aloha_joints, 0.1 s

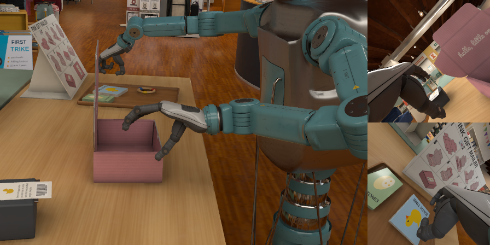R joints 75 66 -68 56 61 -50 17, 575 -650 858, -8 -18 -98, 92 -39 0, 25, tips 17 19 106, 16 75 108, 7 44 74. L joints 34 75 -55 138 -28 -57 95, 507 273 933, 70 -4 -71, -71 3 -71, 85, tips 15 3 125, 21 -97 125, 4 -97 126. Torso joints 246. Base. Camera 585 1303 1310, -15 -94 -31, -99 14 6
[0.588, 1.300, -0.957, 2.403, -0.497, -0.990, 1.665, 0.89, 0.015, 0.003, 0.125, 0.021, -0.097, 0.125, 0.004, -0.097, 0.126, 1.310, 1.144, -1.186, 0.972, 1.061, -0.875, 0.294, 0.26, 0.017, 0.019, 0.106, 0.016, 0.075, 0.108, 0.007, 0.044, 0.074, 0.246, 0.000, 0.000, 0.000]

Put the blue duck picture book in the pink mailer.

[0.588, 1.300, -0.957, 2.402, -0.498, -0.990, 1.666, 0.89, 0.015, 0.004, 0.125, 0.021, -0.097, 0.126, 0.004, -0.097, 0.126, 1.314, 1.134, -1.186, 0.951, 1.051, -0.874, 0.295, 0.26, 0.017, 0.019, 0.106, 0.016, 0.075, 0.108, 0.007, 0.044, 0.074, 0.246, 0.000, 0.000, 0.000]
